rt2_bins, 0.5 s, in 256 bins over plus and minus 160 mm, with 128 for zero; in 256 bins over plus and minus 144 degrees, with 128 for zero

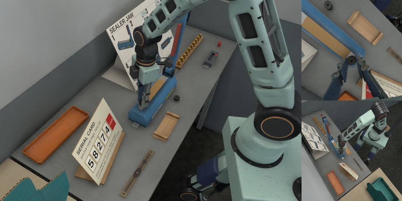R 378 -234 114, -1 0 -100, -51 86 0, 24. Base. Camera 359 462 841, -1 -69 -72, -99 -7 8

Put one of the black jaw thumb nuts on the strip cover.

0 128 128 128 128 128 95 228 128 128 128
